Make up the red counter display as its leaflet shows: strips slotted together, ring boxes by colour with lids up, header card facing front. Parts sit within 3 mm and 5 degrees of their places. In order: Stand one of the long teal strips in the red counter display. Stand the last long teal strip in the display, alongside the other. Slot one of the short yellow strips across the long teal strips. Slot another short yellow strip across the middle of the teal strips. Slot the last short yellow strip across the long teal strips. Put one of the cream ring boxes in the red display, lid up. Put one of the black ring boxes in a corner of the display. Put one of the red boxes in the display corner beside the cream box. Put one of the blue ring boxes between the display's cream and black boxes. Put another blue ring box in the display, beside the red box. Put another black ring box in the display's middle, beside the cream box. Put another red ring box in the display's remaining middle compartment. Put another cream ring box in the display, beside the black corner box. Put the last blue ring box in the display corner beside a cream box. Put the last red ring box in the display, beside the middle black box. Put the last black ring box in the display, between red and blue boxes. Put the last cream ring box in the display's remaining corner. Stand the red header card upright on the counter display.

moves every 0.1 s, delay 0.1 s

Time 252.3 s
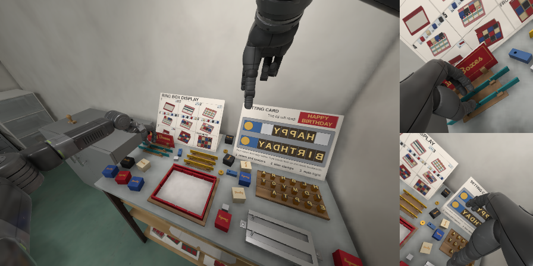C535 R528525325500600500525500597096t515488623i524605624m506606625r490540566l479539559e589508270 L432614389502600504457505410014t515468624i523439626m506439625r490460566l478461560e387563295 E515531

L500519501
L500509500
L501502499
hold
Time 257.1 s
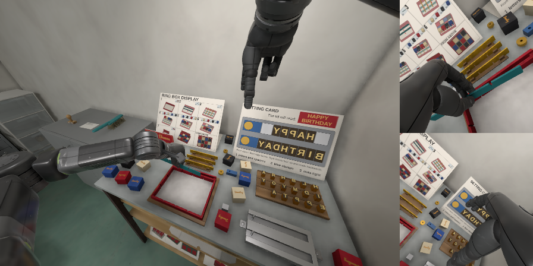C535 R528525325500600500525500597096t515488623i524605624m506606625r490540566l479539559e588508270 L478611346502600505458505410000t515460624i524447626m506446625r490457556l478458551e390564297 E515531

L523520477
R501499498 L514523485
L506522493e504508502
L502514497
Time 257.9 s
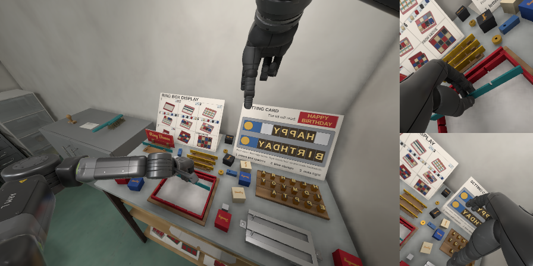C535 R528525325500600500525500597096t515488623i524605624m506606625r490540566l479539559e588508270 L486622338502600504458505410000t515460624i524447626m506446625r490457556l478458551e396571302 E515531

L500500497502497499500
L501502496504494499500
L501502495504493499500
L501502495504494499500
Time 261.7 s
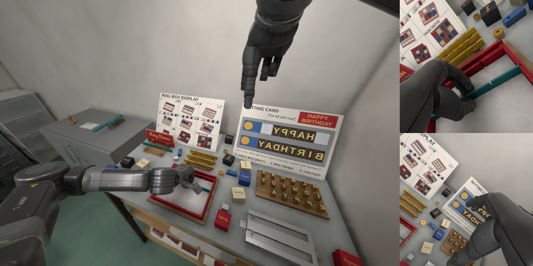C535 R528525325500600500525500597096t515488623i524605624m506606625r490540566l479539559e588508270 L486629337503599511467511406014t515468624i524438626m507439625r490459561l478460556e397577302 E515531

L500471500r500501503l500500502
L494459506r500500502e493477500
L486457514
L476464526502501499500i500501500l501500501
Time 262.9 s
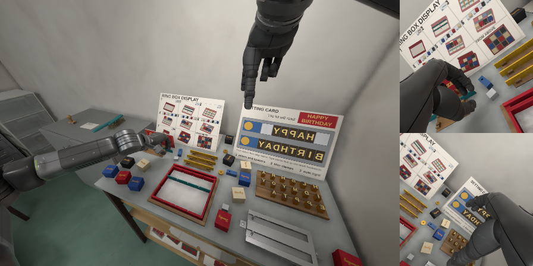C535 R528526325500600500525500597096t515488623i524605624m506606625r490540566l479539559e589508270 L453609373512596527463529412014t515468624i524439626m507439625r490459566l479460559e380564286 E515531

L461504540508503497500e497498496
L464507536508502497500e501499502
L468509534506501497500
L473514529504501498500
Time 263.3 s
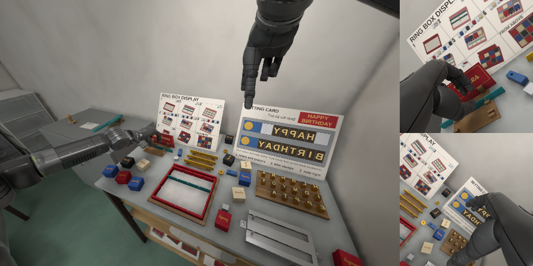C535 R528526325500600500525500597096t515488623i524605624m506606625r490540566l479539559e589508270 L440611387516592535462538416014t515468624i524439626m507439625r490459566l479460559e380563285 E515531

L479518524
L487522514
L494523505
L499515500
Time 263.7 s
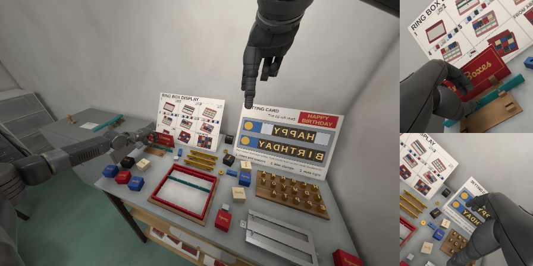C535 R528526325500600500525500597096t515488623i524605624m506606625r490540566l479539559e589508270 L432619395518591536462540417014t515468624i524439626m507439625r490459566l479460559e383565289 E515531

hold
hold
hold
L501505503500499501500
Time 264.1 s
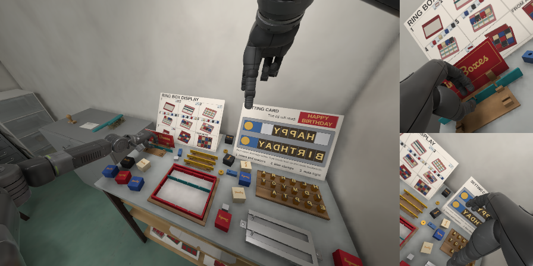C535 R528525325500600500525500597096t515488623i524605624m506606625r490540566l479539559e589508270 L432622396518591537462541417014t515468624i524439626m507439625r490459566l479460559e384567290 E515531

L502513508
L504517509
L504514507501500500500
L502508503
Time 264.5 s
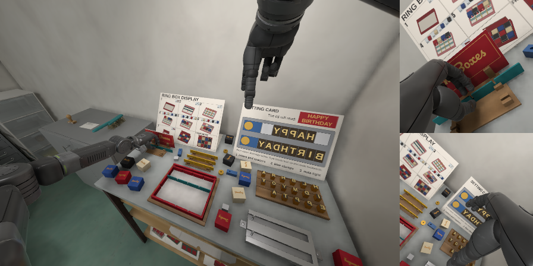C535 R528526325500600500525500597096t515488623i524605624m506606625r490540566l479539559e589508270 L433628399517592537462540417014t515468624i524439626m507439625r490459566l479460559e386569292 E515531

hold
hold
Lt500498500i500504499m500502500
Lt500496500i500506499m500504500
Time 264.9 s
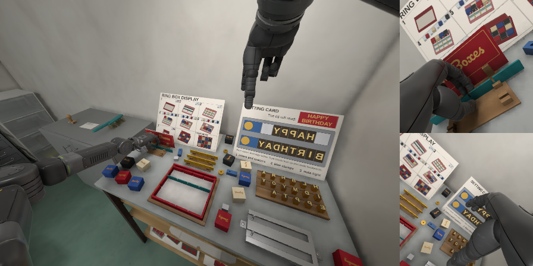C535 R528525325500600500525500597096t515488623i524605624m506606625r490540566l479539559e589508270 L433629399517591537462541417014t515468624i524439626m507439625r490459566l479460559e387570293 E515531

Li500505500m500505500
L502498499t500496500i500504500m500505500
Lt500496500i500504500m500505500
Lt500496500i499505500m500505500
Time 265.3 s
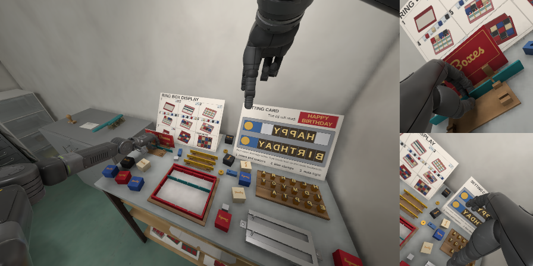C535 R528525325500600500525500597096t515488623i524605624m506606625r490540566l479539559e589508270 L433629399517591537462541417003t515463624i524445625m507445625r490459566l479460559e387570293 E515531

Lt500496500i499500500m500504500
Lt500497499i499502499m499501499
Lt500493497i499504498m499503498r500500497l500500498
Lt501489496i499506498m499504497
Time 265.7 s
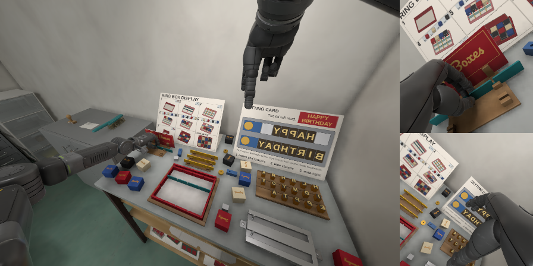C535 R528525325500600500525500597096t515488623i524605624m506606625r490540566l479539559e589508270 L433629400517591537462541417001t515462625i524446626m506446626r490459566l479460559e387570293 E515531

Lt501490496r500500497l500500497
L501498499497500501500t501490497i499506498m500505498r500500497
L501498500494500503500m500505498l501499498
L502497500492500504500r500500497l501499498
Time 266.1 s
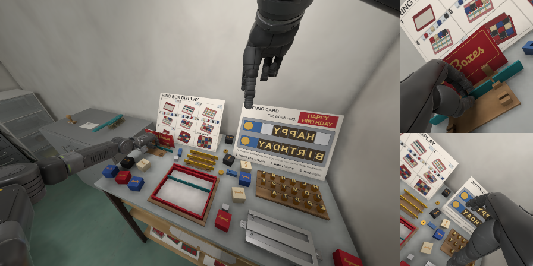C535 R528525325500600500525500597096t515488623i524605624m506606625r490540566l479539559e589508270 L433629400516592535462538416000t515460624i524446626m506447625r490460562l479460556e388570294 E515531

L502497500491500505500r500500497l500499498
L501498500492500504500e507493509
L501497500494500503500r499499497l500500498
L501490499497500502500
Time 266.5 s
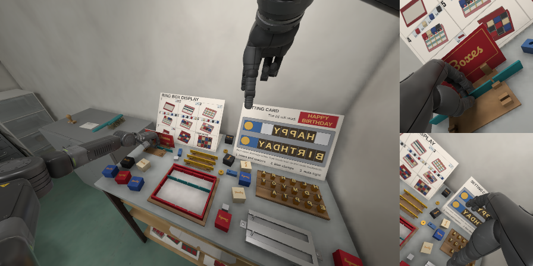C535 R528525325500600500525500597096t515488623i524605624m506606625r490540566l479539559e589508270 L433629400511597524460526412000t515461624i524447625m507447625r491459559l479459554e390568297 E515531

L501482498l500499498
L499473496
L499466494500500500500r500499499
L503460490
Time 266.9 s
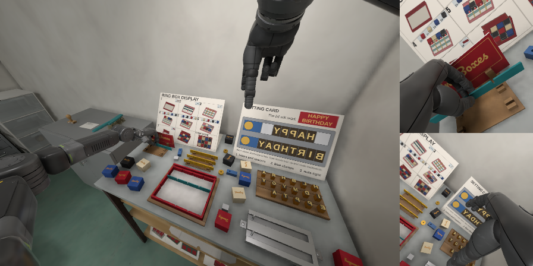C535 R528525324500600500525500597096t515488623i524605624m506606625r490540566l479539559e589508270 L433622399509597522460524412000t515461624i524447625m507447625r490459557l478458552e390565297 E515531

L509458484
L519466471499500501500
L526478460498500501500
L531489453497500501500
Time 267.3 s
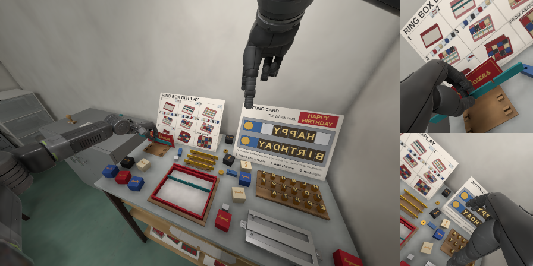C535 R528525324500600500525500597096t515488623i524605624m506606625r490540566l479539559e589508270 L438608391509597521459523412000t515461624i524447625m507447625r490458557l478458551e385560292 E515531

L531493452496500502500
L532496452495500502500
L532497452495500502500e495494494
L532498451495500501500
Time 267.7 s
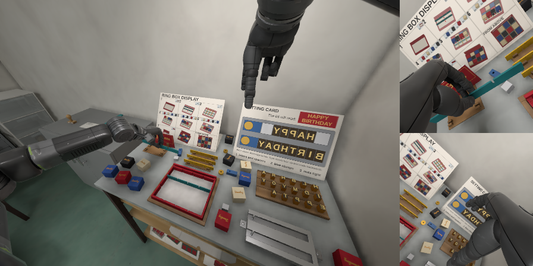C535 R528525325500600500525500597096t515488623i524605624m506606625r490540566l479539559e589508270 L450605372507598517459518410000t515461624i524447625m507447625r490458557l478458551e381559287 E515531

L531499452496500502500
L532500452496501502500
L532501452496501502500
L531502453496500502500
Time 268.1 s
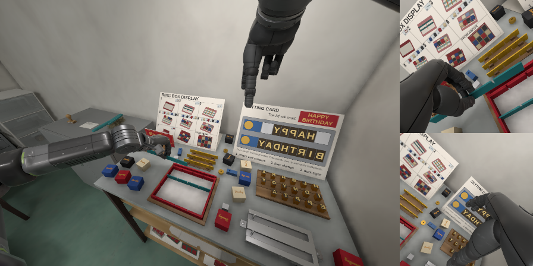C535 R528525324500600500525500597096t515488623i524605624m506606625r490540566l479539559e588508270 L462605353504599511459512410000t515461624i524447625m507447625r490458557l478458551e380557287 E515531

L530504453495500502500
L529506457
L526509461496500501500
L522513467
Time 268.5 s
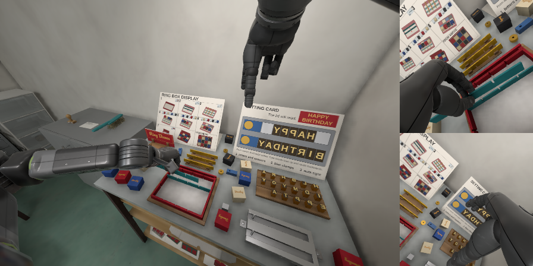C535 R528525324500600500525500597096t515488623i524605624m506606625r490540566l479539559e588508270 L474607335502600507459507409000t515461624i524447625m507447625r490458557l478458551e384558292 E515531

L518518471
L512521480
L506521490
L502513497
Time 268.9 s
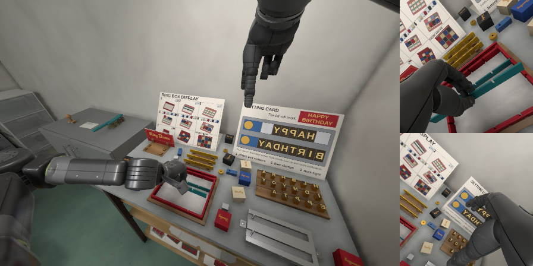C535 R528525324500600500525500597096t515488623i524605624m506606625r490540566l479539559e588508270 L480615325502600505459505409000t515461624i524447625m507447625r490458557l478458551e389562297 E515531

Le500499500
L501499499
hold
hold
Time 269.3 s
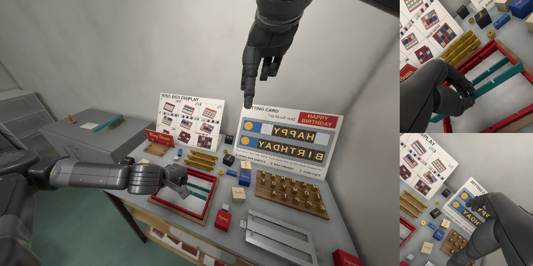C535 R528526325500600500525500597096t515488623i524605624m506606625r490540566l479539559e588508270 L480618325502600505459505409000t515461624i524447625m507447625r490458557l478458551e390563298 E515531

hold
L500504499503499499500
L500509498506499497500
L499512498507498496500
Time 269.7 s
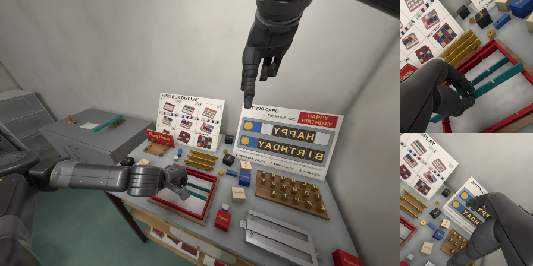C535 R528526325500600500525500597096t515488623i524605624m506606625r490540566l479539559e588508270 L480619325503600507460507409000t515461624i524447625m507447625r490458557l478458551e390564298 E515531

L500510498507498496500
L500507498
L501504498502500499500
L501502500
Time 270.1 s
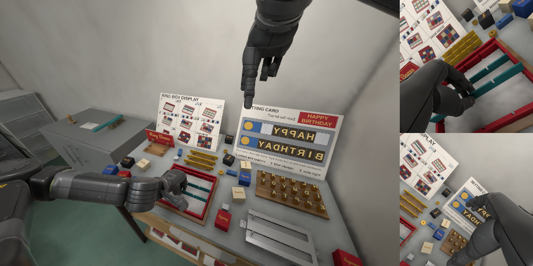C535 R528526325500600500525500597096t515488623i524605624m506606625r490540566l479539559e589508270 L480623325507599514462516409000t515461624i524447625m507447625r490458557l478458551e389568296 E515531

L502501501
L502500502
hold
L500499500
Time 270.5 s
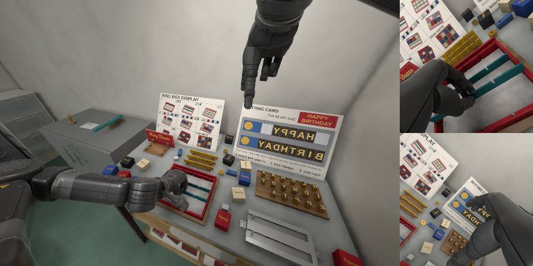C535 R528526325500600500525500597096t515488623i524605624m506606625r490540566l479539559e589508270 L480624326507599514462516409000t515461624i524447625m507447625r490458557l478458551e389568296 E515531

L499500498
L499500496
L499500496
L501500498
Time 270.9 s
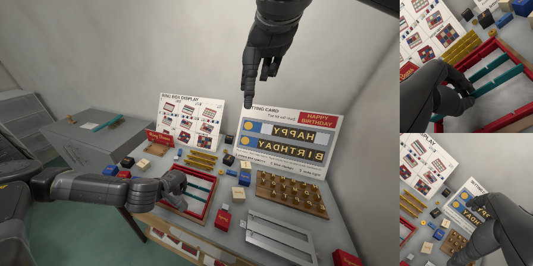C535 R528526325500600500525500597096t515488623i524605624m506606625r490540566l479539559e588508270 L480624325507599515462516409000t515461624i524447625m507447625r490458557l478458551e388569295 E515531

L502500500t500490496r500499499
L502500501
L501500501
L501501500
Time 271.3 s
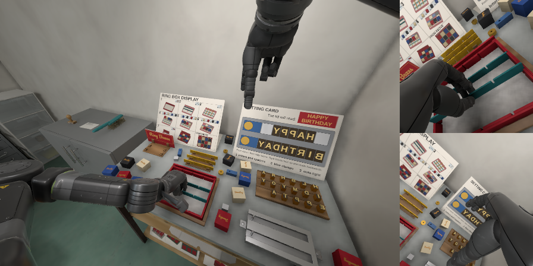C535 R528526325500600500525500597096t515488623i524605624m506606625r490540566l479539559e588508270 L480625325507599514462516409000t515461624i524447625m507447625r490457556l478458551e388569296 E515531

L501501499
L501501498
hold
hold
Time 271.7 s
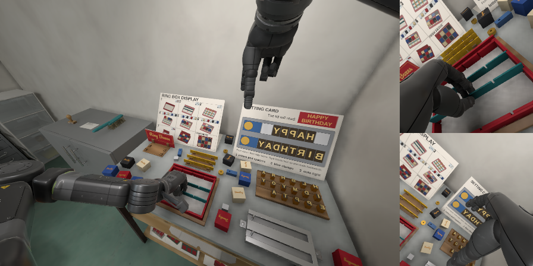C535 R528526325500600500525500597096t515488623i524605624m506606625r490540566l479539559e588508270 L480626325507599514462516409000t515461624i524447625m507448625r490457556l478458551e389569296 E515531

hold
L501502499
L500506499
L500508499
L500508499t500492498i499503499m499503499
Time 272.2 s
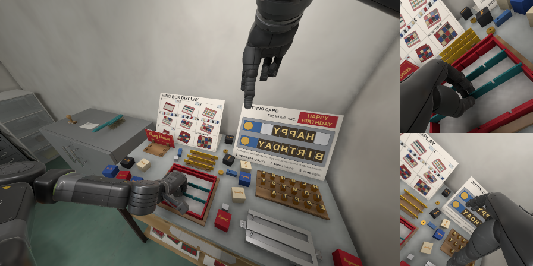C535 R528526325500600500525500597096t515488623i524605624m506606625r490540566l479539559e588508270 L480627325507599514462516409000t515461624i524447625m507448625r490457556l478458551e389570296 E515531

Lt500497499i500501499m500501499
L501501499t500501500i500499500m500499500
Lt500501500i500499500
Lt500502500i500498500m500498500
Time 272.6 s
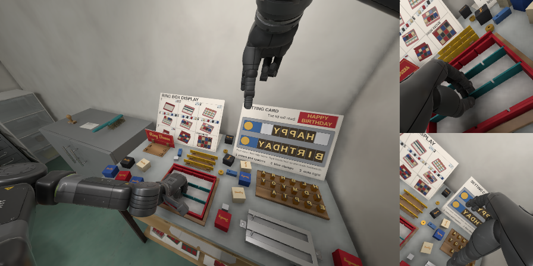C535 R528526325500600500525500597096t515488623i524605624m506606625r490540566l479539559e588508270 L480629325507599515462516409001t515463624i524446625m507446625r490457556l478458551e389571295 E515531

Lt500502500i500497500m500497500
Lt500506500i500493500m500493500r500501501l500501501
Lt500505500r500503503l500500503
Lt500503500r500502506l500502505
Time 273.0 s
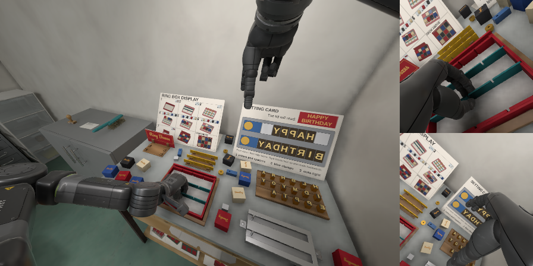C535 R528526325500600500525500597096t515488623i524605624m506606625r490540566l479539559e588508270 L480629325507599514462516409010t515466624i524441625m507441625r490458557l478459552e389571295 E515531

Lm500498500r500501504l500501503
L501497499r500500503l501502504
L501486499r500500502
L501474501r500500502l501501503e499486502
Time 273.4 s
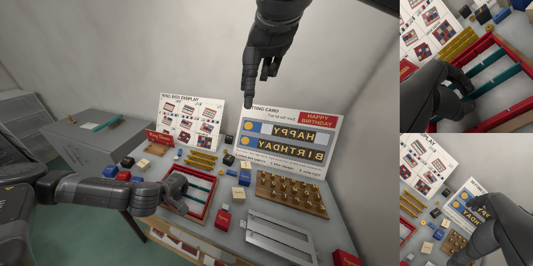C535 R528526325500600500525500597096t515488623i524605624m506606625r490540566l479539559e588508270 L480629325507599514462516409014t515468624i524439625m507438625r490460562l478461557e389571295 E515531

L504463508r500500502e501480505
L509459517r500500502
L516467531498501501500r500500502l500500501
L520480543496501503500r500500502
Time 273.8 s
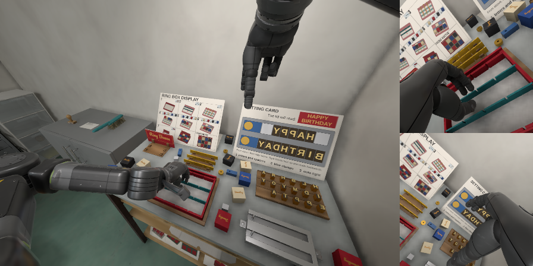C535 R528525325500600500525500597096t515488623i524605624m506606625r490540566l479539559e589508270 L482615330507599514462516409014t515468624i524439625m507438625r490460565l479461559e390565297 E515531

L523491550495501503500
L524496551496502502500e529494523
L523501549496502502500e531495522
L521506546497501502500e531498520
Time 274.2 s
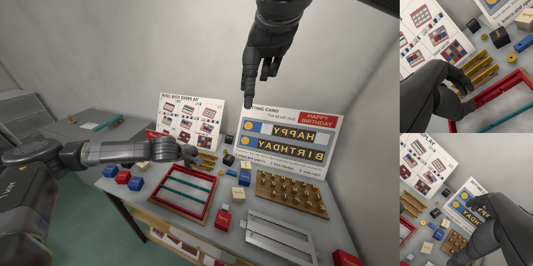C535 R528526325500600500525500597096t515488623i524605624m506606625r490540566l479539559e588508270 L491612350504600507459508409014t515468624i524439625m507438625r490460566l479461560e400561306 E515531

L518513538498501502500
L514520528
L508524515
L502523505
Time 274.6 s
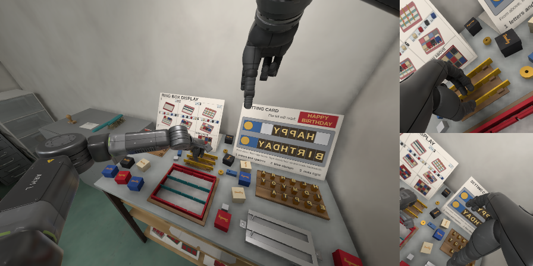C535 R528525325500600500525500597096t515488623i524605624m506606625r490540566l479539559e588508270 L497618364501600504458504409014t515468624i524439625m507438625r490460566l479461560e411562313 E515531

L499515500
L500505499
hold
hold
